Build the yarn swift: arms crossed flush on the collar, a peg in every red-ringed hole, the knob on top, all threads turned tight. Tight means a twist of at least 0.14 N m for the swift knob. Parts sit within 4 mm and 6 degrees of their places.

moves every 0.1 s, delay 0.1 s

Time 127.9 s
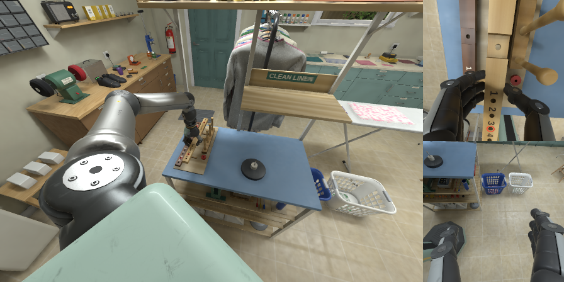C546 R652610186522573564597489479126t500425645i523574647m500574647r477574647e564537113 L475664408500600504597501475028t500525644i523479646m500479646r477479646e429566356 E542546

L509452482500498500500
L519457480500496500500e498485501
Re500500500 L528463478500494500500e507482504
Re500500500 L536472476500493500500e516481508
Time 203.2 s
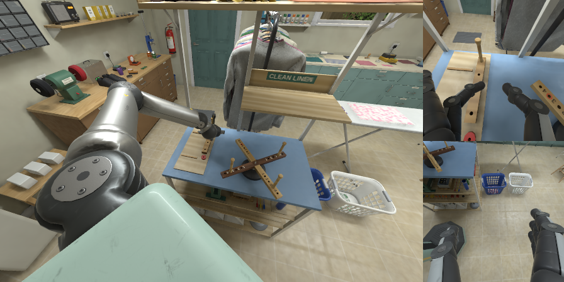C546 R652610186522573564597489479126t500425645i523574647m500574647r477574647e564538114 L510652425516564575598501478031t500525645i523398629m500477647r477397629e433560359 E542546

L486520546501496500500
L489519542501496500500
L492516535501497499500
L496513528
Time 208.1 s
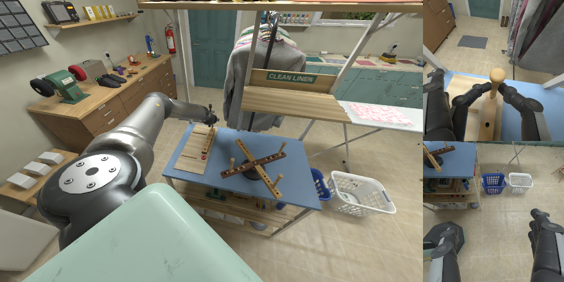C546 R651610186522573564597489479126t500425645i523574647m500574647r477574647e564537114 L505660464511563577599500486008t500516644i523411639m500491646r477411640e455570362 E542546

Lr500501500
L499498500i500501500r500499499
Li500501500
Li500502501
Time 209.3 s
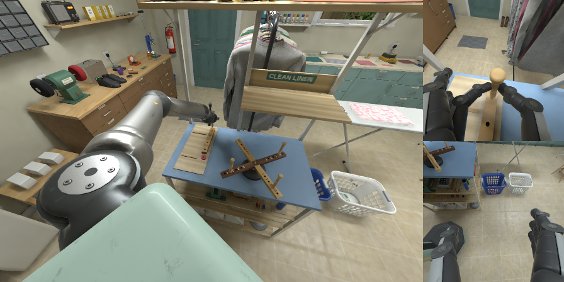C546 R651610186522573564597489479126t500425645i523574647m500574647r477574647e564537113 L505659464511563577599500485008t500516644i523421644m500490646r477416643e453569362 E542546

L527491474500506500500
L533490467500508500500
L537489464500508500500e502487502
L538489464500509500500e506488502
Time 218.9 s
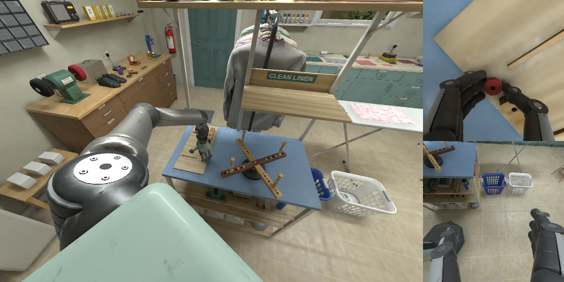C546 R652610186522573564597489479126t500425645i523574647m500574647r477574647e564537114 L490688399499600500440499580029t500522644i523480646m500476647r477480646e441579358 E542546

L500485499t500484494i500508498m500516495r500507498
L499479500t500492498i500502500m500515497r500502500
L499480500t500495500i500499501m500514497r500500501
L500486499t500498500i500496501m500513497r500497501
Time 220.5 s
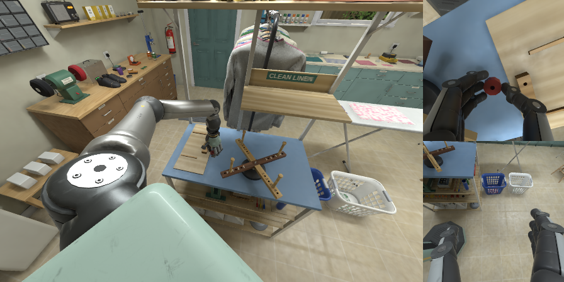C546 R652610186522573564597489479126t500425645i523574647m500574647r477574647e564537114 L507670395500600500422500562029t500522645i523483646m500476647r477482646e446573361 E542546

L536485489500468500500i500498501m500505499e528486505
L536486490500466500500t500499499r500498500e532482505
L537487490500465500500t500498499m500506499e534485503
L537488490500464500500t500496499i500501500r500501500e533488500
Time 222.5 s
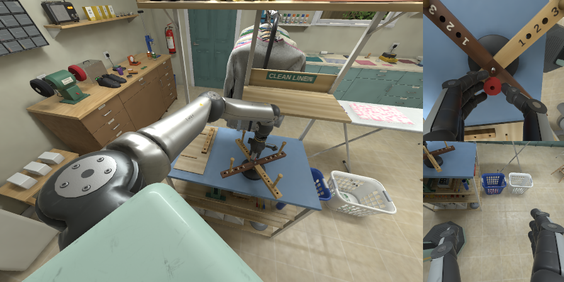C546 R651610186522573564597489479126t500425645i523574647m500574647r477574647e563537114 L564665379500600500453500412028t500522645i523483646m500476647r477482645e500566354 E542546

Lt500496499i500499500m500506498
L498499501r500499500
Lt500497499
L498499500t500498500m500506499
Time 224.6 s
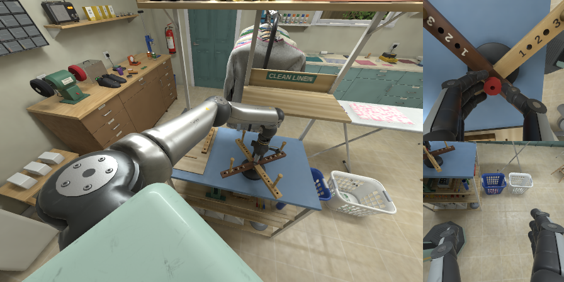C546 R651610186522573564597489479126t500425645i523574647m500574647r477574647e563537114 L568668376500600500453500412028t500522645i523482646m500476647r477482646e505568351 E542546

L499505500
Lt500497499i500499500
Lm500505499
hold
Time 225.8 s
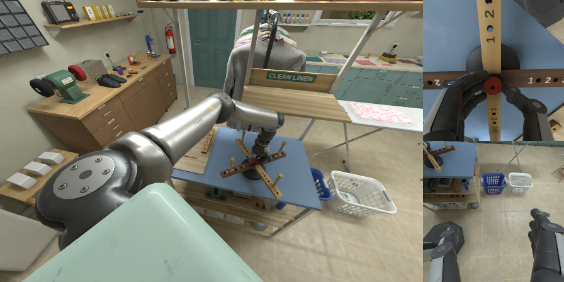C546 R651610186522573564597489479126t500425645i523574647m500574647r477574647e563537114 L568670377500600501401500485028t500522645i523482646m500477647r477482646e507563351 E542546

L498500500500552501500e505498497
L499499500500553501500m500507498e504502497
L499499500500552500500t500495499i500501500r500501500
L499499500500552500500t500494499m500508499e502502499
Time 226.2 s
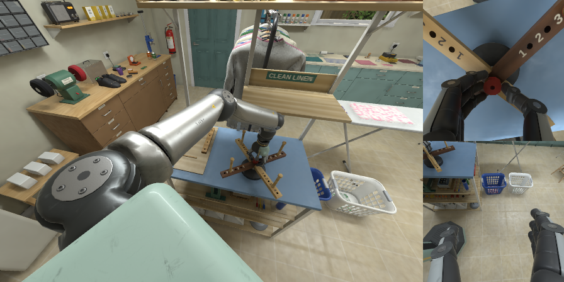C546 R651610186522573564597489479126t500425645i523574647m500574647r477574647e563537114 L568670377500600500420500560029t500522645i523482646m500476646r477481646e508561350 E542546

L498499500500553501500t500493499i500502500r500502500
L498500500500553501500t500493498m500508498e502503497
L499500500500552500500t500496498i500500501m500507498r500500501
L498500500499552500500t500498499i500499500m500506498r500499500e502502499
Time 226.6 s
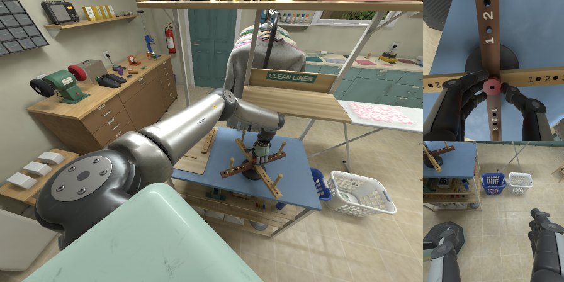C546 R651610186522573564597489479126t500425645i523574647m500574647r477574647e563537114 L569670377500600501487499599028t500522645i523483646m500476647r477482646e508562350 E542546

L498499500500553501500i500498500m500505499r500498500e503504498
L498500500500553501500t500499500i500498500e503503497
L498500500500553500500e501501499
L498499500500552500500t500498499e502501500
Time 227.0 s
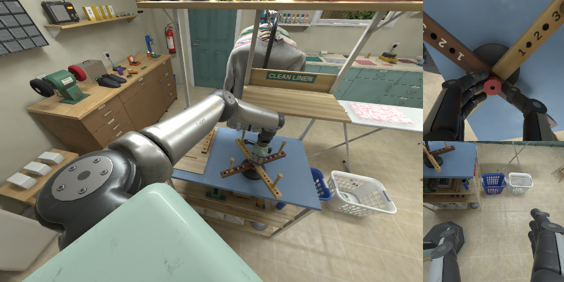C546 R651610186522573564597489479126t500425645i523574647m500574647r477574647e563537114 L569670377499600500562500578029t500522645i523482646m500476647r477481646e508562350 E542546

L498500500500552500500t500496499m500506499e502501499
L498500500500552500500e502502500
L498499500500552500500t500495499i500501500r500501500e501501500
L498500500500552500500e502500500
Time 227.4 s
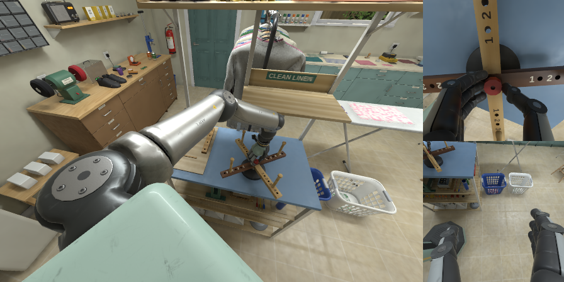C546 R651610186522573564597489479126t500425645i523574647m500574647r477574647e563537114 L569670377500600500600500510029t500523645i523481646m500477647r477481646e508562350 E542546

L498500500500553500500e502500499
L498499500500553501500m500505499e503502498
L498500500500552501500t500496499
L498500500500552500500t500496499i500499500m500504499r500499500
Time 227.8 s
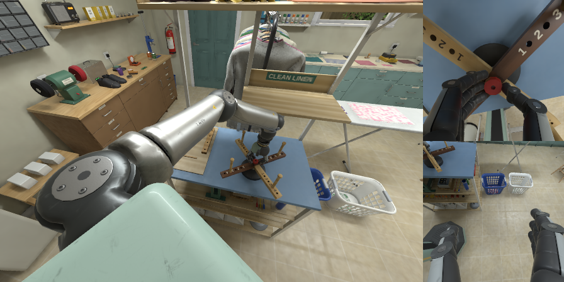C546 R651610186522573564597489479126t500425645i523574647m500574647r477574647e563537114 L569671377500600500577501436028t500523645i523482646m500477647r477481646e508562350 E542546

L498499500499549500500t500497499
L498499500499531500500m500503499
L498499500500511500500
Lt500496499m500504499
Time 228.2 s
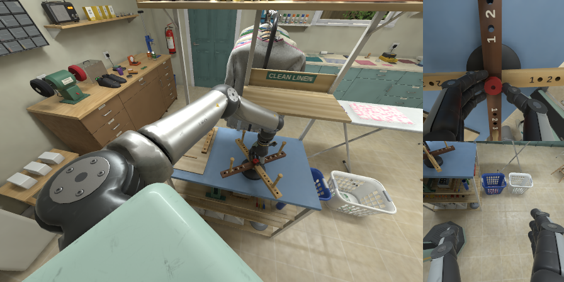C546 R651610186522573564597489479126t500425645i523574647m500574647r477574647e563537114 L569670377500600500522500402029t500523645i523481646m500477647r477481646e510558349 E542546

Lt500495499i500501500m500505499
Lt500496499m500504499
Lt500499500i500501500m500501500
Lt500501500i500499500m500499500
Li500498500r500499500
Lt500501500m500499500r500498500
Lt500501500i500498500m500498500
Lt500503500i500496500m500496500r500496500
Lt500506499i500493500m500495499r500494500
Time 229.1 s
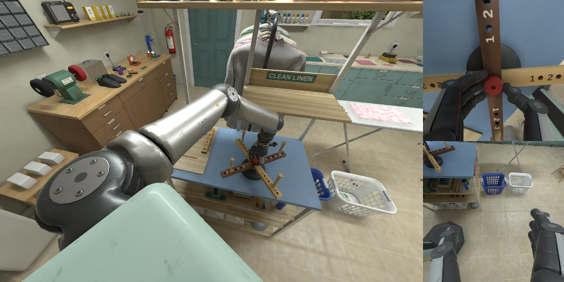C546 R651610186522573564597489479126t500425645i523574647m500574647r477574647e563537114 L568670376500600500520500402032t500525645i523480646m500476647r477479646e510557349 E542546

Lm500497499
Lt500503500m500499500
L499500499500497500500t500501500i500497500r500498500
L499500499500478499500
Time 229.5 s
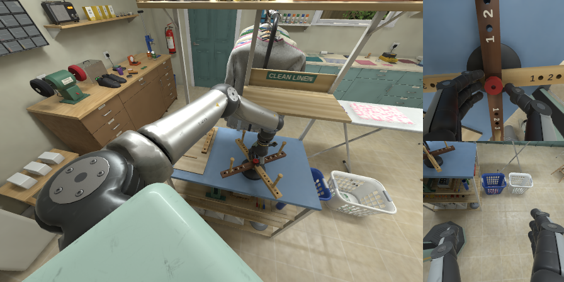C546 R651610186522573564597489479126t500425645i523574647m500574647r477574647e563537114 L568670376500600500520500402041t500530645i523474646m500472646r477474646e510557349 E542546

L499499500500457499500
L499499501500448500500
L499500500500447500500
L499499500501447500500
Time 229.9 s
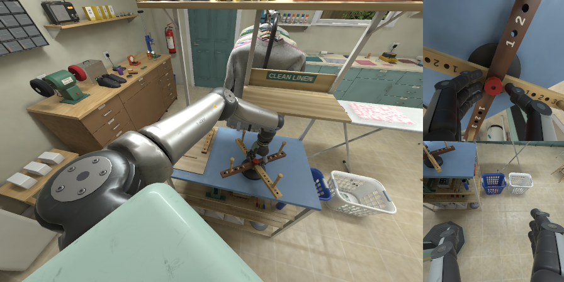C546 R651610186522573564597489479126t500425645i523574647m500574647r477574647e563537114 L569670377500600500568500426041t500530645i523472646m500472647r477473646e508561350 E542546

L499499500501447500500
L499499500500447499500
L498499500500447499500
L498500500501447500500
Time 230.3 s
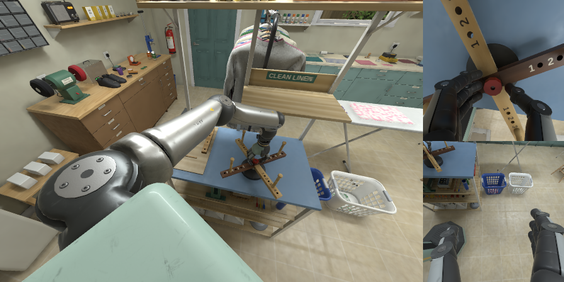C546 R651610186522573564597489479126t500425645i523574647m500574647r477574647e563537114 L569670377500600500600500499041t500530645i523472646m500472647r477473646e507567350 E542546

L498500500501447500500
L499499500500447499500
L498499500500447499500
L498499500500447499500
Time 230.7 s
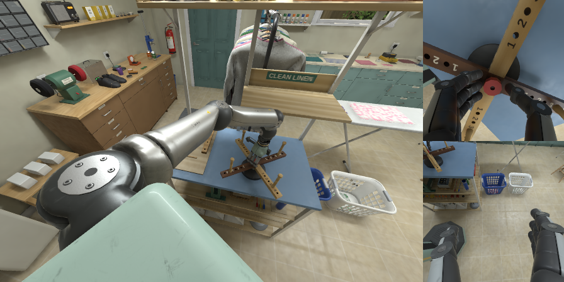C546 R651610186522573564597489479126t500425645i523574647m500574647r477574647e563537114 L569670377500600500570500572041t500530645i523472646m500472647r477473646e506571350 E542546

L498500499500447500500
L498499499501447500500
L498499499501447500500
L498499500500447499500
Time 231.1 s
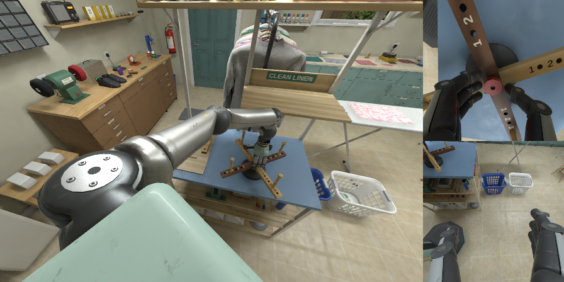C546 R651610186522573564597489479126t500425645i523574647m500574647r477574647e563537114 L569671377500600500496500600041t500530645i523472646m500472647r477473646e505576349 E542546

L499500499500446499500
L498499500500446499500
L499499499500447499500
L498499500501447500500
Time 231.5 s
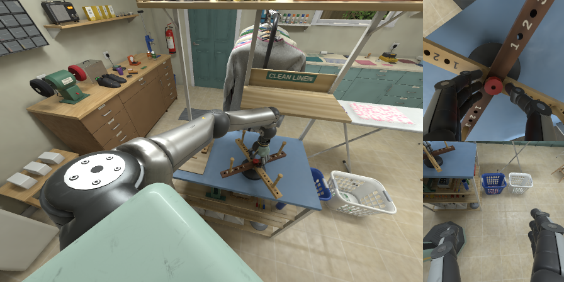C546 R651610186522573564597489479126t500425645i523574647m500574647r477574647e563537114 L569671377500600500425500566041t500530645i523472646m500472647r477473646e505579348 E542546

L498499499501447500500
L499499499500446499500
L499499499500447499500
L498500499501447499500
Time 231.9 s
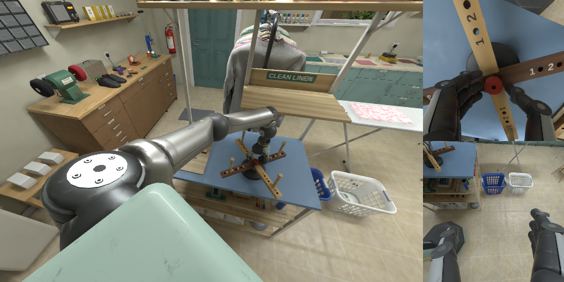C546 R651610186522573564597489479126t500425645i523574647m500574647r477574647e563537114 L569670377500600500401500490041t500530645i523472646m500472647r477473646e505582347 E542546

L499499500501447499500
L499499500500446499500
L499499499500450499500
L498499499500470500500e502499499
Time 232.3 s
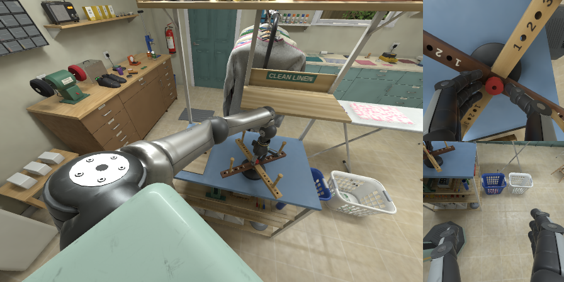C546 R651610186522573564597489479126t500425645i523574647m500574647r477574647e563537114 L569670377500600500439500421041t500530645i523472646m500472647r477473646e505584346 E542546

L498500500500489500500
hold
hold
Lt500498500i500501501m500502500r500501501
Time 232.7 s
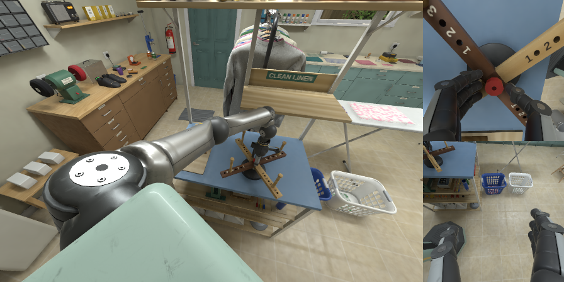C546 R651610186522573564597489479126t500425645i523574647m500574647r477574647e563537114 L569670377500600500463500407041t500530645i523472646m500472647r477473646e505584346 E542546

Lt500495500i500504501m500505500r500504501
Li500504500m500505500
Lt500495500i500506500m500505500r500505500
Lt500499500i500501500m500501500r500501500
Lt500493498i500504499m500504499r500504499
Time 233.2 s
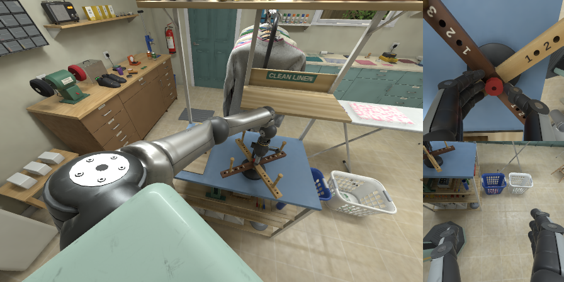C546 R651610186522573564597489479126t500425645i523574647m500574647r477574647e563537114 L569670377500600500463500407031t500526645i523477647m500477647r477477647e505584346 E542546

Lt500485495i500507498m500507498r500508498
Lt500479492i500511497m500510497r500511497
L499498500500504500500t500483494i500507498r500507498
L499498501500522500500i500505499m500511498r500505499
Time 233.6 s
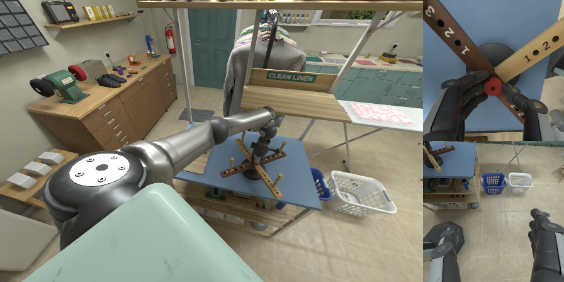C546 R651610186522573564597489479126t500425645i523574647m500574647r477574647e563537114 L568671377499600500462500408026t500522644i523484645m500478646r477485645e505584347 E542546

L499498501500542500500t500488496i500501500m500509498r500501500
L500498501500552500500t500491497i500499500m500508498r500499500
L500499501500555500500t500494498i500497501m500507498r500497501
L500498501499554500500t500495499i500496501m500505499r500496501
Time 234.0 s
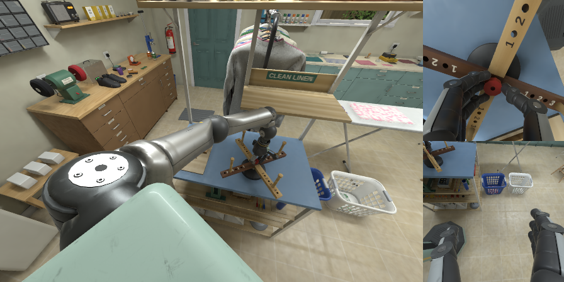C546 R651610186522573564597489479126t500425645i523574647m500574647r477574647e563537114 L568671377499600500415500447027t500522644i523486644m500478647r477487644e505583347 E542546

L500498500499554500500t500496499i500496501r500496501
L500499500500554500500t500496499i500497501m500505499
L500499500500555500500
L500499500500555501500
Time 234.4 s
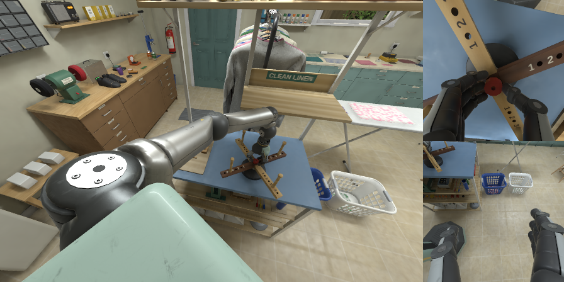C546 R651610186522573564597489479126t500425645i523574647m500574647r477574647e563537114 L569671377500600500403500525028t500523645i523482645m500478647r477483645e504581348 E542546

L500499499500554501500t500494498m500505499
L499499499500554500500i500501500
L499499499499555500500t500493498e502489502
L499499499499554500500
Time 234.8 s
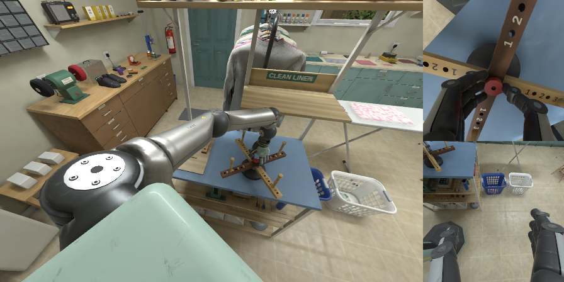C546 R651610186522573564597489479126t500425645i523574647m500574647r477574647e563537114 L568671377500600500453500588028t500523645i523482646m500478647r477482645e504578349 E542546

L499499499500553500500r500501500
L499499499500553500500
L499499499500554501500
L499499499500554501500t500494498
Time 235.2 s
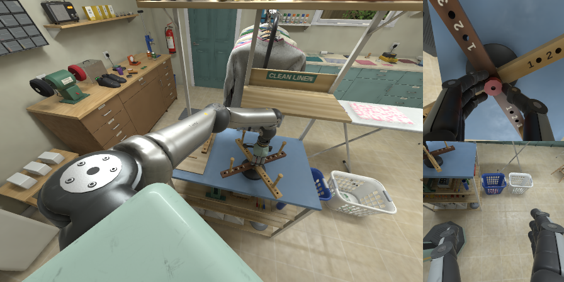C546 R651610186522573564597489479126t500425645i523574647m500574647r477574647e563537114 L569671377500600500531500595028t500523645i523483646m500478647r477483645e505574350 E542546

L498499499500554500500
L498499499499554500500t500495498i500499500r500499500
L498499499499554500500t500495499
L498499499500554500500
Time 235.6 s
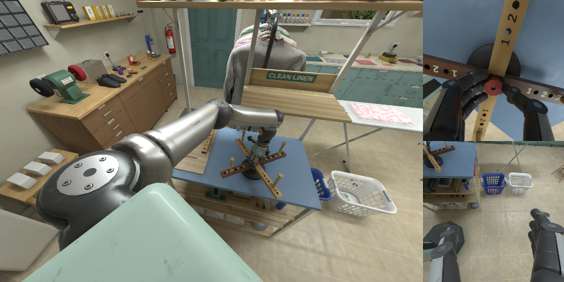C546 R651610186522573564597489479126t500425645i523574647m500574647r477574647e563537114 L569671376500600500591500542028t500523645i523482646m500478647r477483645e506570350 E542546

L497499499500553500500
L497499499500553500500
L498499500500553500500
L498499500500553501500
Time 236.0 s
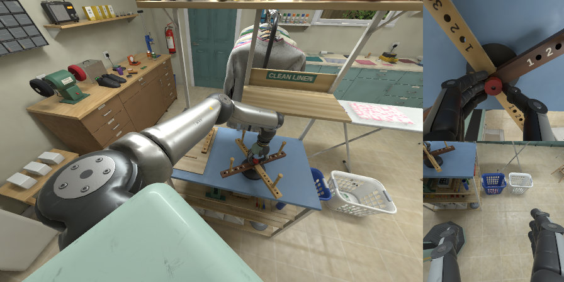C546 R651610186522573564597489479126t500425645i523574647m500574647r477574647e563537114 L568671376500600500593500462028t500523645i523482646m500478647r477482645e506565350 E542546

L497499500500553501500
L497499500500553500500
L497499500500550500500
L497499501500531500500t500496499
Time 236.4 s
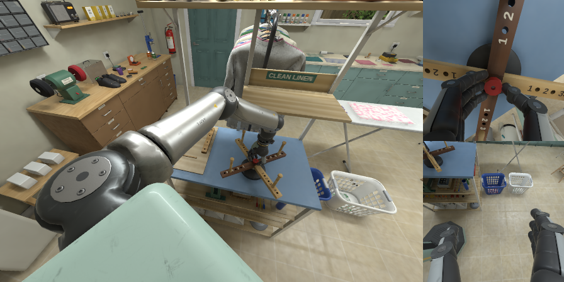C546 R651610186522573564597489479126t500425645i523574647m500574647r477574647e563537114 L568671377500600500538500407028t500523645i523482646m500478647r477482645e508560350 E542546

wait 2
Lt500497499m500505499r500499501
Lm500503499
Lt500499500m500501500r500499500
Lt500500499m500499500r500501499
Lt500501500i500499500r500500499
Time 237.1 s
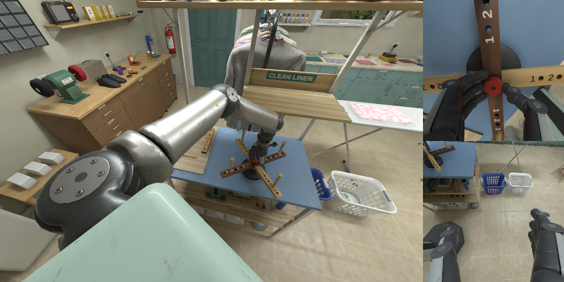C546 R651610186522573564597489479126t500425645i523574647m500574647r477574647e563537114 L568671377500600500519500402029t500524645i523482646m500478647r477481646e509558349 E542546

Li500498500m500499500r500499500
Lt500501500m500498500r500498500
Lt500503500i500496500m500496500r500496500
Lt500506500i500493501m500495500r500493501
Lr500493501
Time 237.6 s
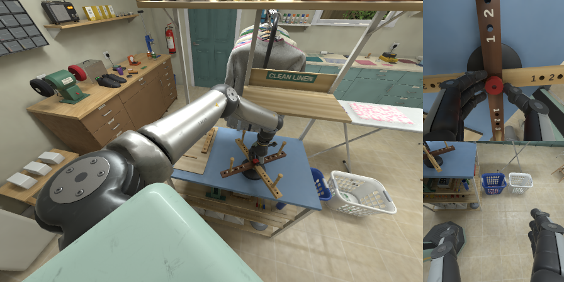C546 R651610186522573564597489479126t500425645i523574647m500574647r477574647e563537114 L568671377500600500520501402033t500526645i523480646m500475647r477480645e509558349 E542546

Lt500503500r500494501
L499499499t500500499i500497500
Lm500500499
L499499499500497500500t500499500
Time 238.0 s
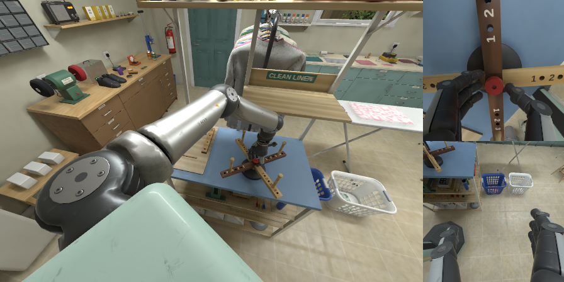C546 R651610186522573564597489479126t500425645i523574647m500574647r477574647e563537114 L568671377500600500520501402041t500530645i523473647m500472647r477473646e509558349 E542546

L499499500500478500500
L499500500500457499500
L498500501500448499500
L498500501500447500500
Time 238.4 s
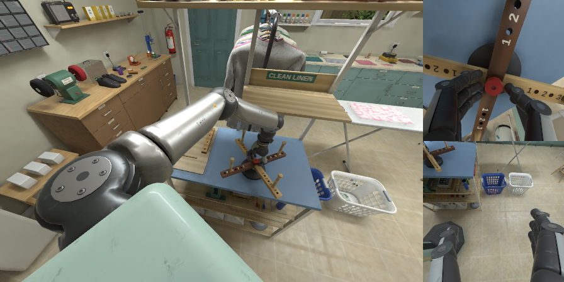C546 R651610186522573564597489479126t500425645i523574647m500574647r477574647e563537114 L569671377500600500560500420040t500529645i523472646m500472646r477473646e508560350 E542546

L499499501500447500500
L499499500501447500500
L498499499501447500500
L498499499500447499500
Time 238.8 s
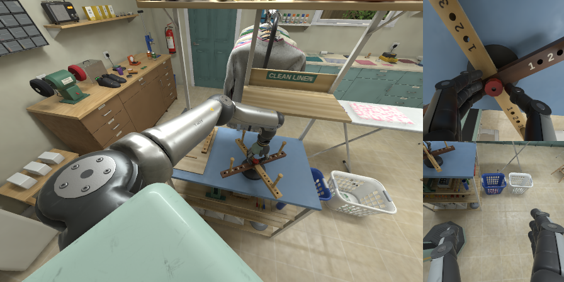C546 R651610186522573564597489479126t500425645i523574647m500574647r477574647e563537114 L569671377499600500599501488040t500529645i523472646m500472646r477473646e507566350 E542546

L498500500500446499500
L498500500501446500500
L498499500501448500500
L498499499500448499500
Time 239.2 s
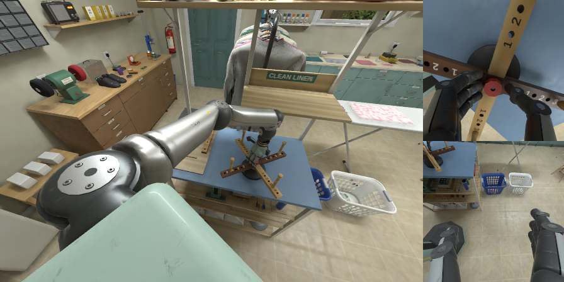C546 R651610186522573564597489479126t500425645i523574647m500574647r477574647e563537114 L568671377499600500576500565040t500529645i523472646m500472646r477473646e506571350 E542546

L498499500500447499500
L498500500500446499500
L499499499500446499500
L498499499500447500500
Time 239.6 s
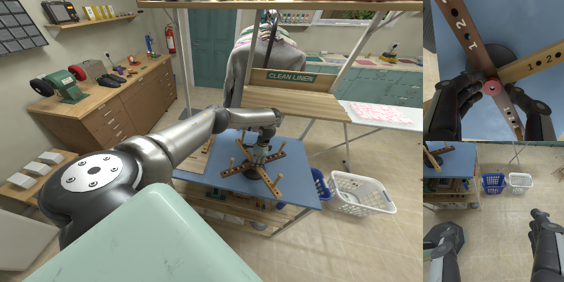C546 R651610186522573564597489479126t500425645i523574647m500574647r477574647e563537114 L568671377500600500506500600040t500529645i523472646m500472646r477473646e504575350 E542546

L498499499500447500500
L499500499501447500500
L499499500501447499500
L499499499500447499500
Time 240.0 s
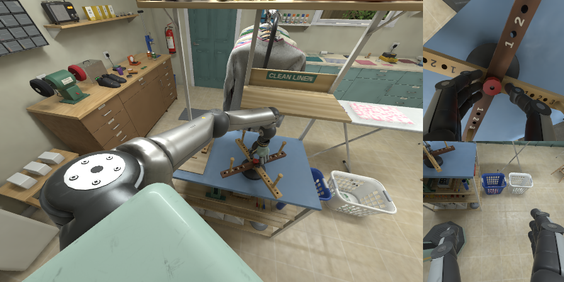C546 R651610186522573564597489479126t500425645i523574647m500574647r477574647e563537114 L568671377499600500432499573040t500529645i523472646m500472646r477473646e505578349 E542546

L498499500500446499500
L498500499500447499500
L498499500501446499500
L498499500500447500500
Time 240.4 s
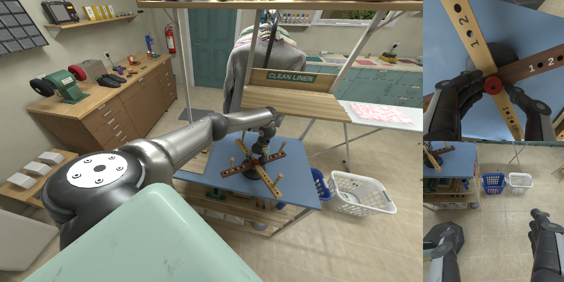C546 R651610186522573564597489479126t500425645i523574647m500574647r477574647e563537114 L568671377500600500400500500040t500529645i523472646m500472646r477473646e504582348 E542546

L499499499500447500500
L500499499501447499500e503501498
L499499499501447499500
L498499500500450499500
